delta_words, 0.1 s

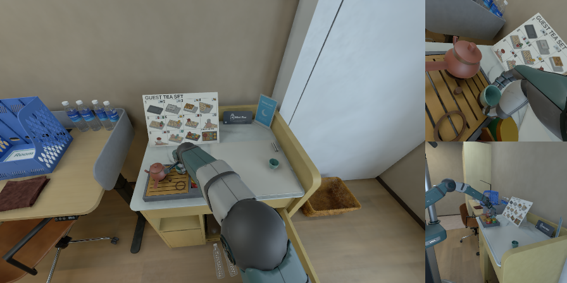R -154 623 458, 0 100 0, -47 0 89, 50, tips 15 14 124, 24 79 125, 7 79 125. Base. Head 60 45. Camera 695, 0 70 71, 100 0 0

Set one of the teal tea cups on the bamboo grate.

R right 0 open 9t500496500i500504500m500506500 B500500500 E499500
